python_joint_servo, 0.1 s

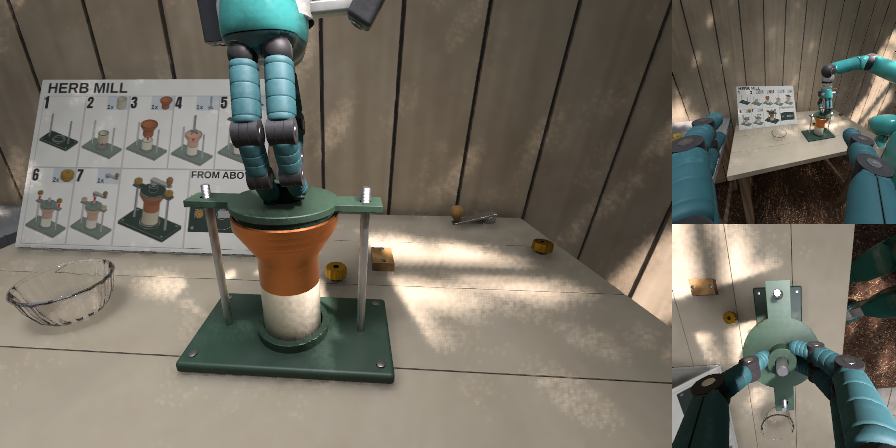R joints 112 55 -90 105 109 -81 -80, 428 -111 172, -8 -3 -100, -87 50 5, 20, tips 0 -23 145, 12 13 145, -12 16 147. L joints 13 44 83 117 -55 104 -109, 248 440 376, 68 -72 -11, -73 -69 0, 126, tips 0 75 145, 12 -74 147, -12 -74 147. Torso joints 468. Base. Head -26 23. Camera 191 -41 233, 83 -41 -39, -44 -90 0
right.servo_j([1.957, 0.959, -1.569, 1.834, 1.896, -1.422, -1.399])
right.gripper.move(0.020)
right.move_thumb(0.000, -0.023, 0.145)
right.move_index(0.012, 0.013, 0.145)
right.move_middle(-0.012, 0.016, 0.147)
left.servo_j([0.225, 0.773, 1.440, 2.037, -0.959, 1.809, -1.907])
left.gripper.move(0.126)
left.move_thumb(0.000, 0.075, 0.145)
left.move_index(0.012, -0.074, 0.147)
left.move_middle(-0.012, -0.074, 0.147)
torso.move(0.468)
base.move(0.000, 0.000, 0.000)
head.move(-0.457, 0.398)

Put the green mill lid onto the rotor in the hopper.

right.servo_j([1.953, 0.961, -1.568, 1.829, 1.898, -1.425, -1.407])
right.gripper.move(0.006)
right.move_thumb(0.000, -0.002, 0.136)
right.move_index(0.012, 0.002, 0.141)
right.move_middle(-0.012, -0.004, 0.139)
left.servo_j([0.224, 0.772, 1.440, 2.037, -0.960, 1.810, -1.907])
head.move(-0.455, 0.398)
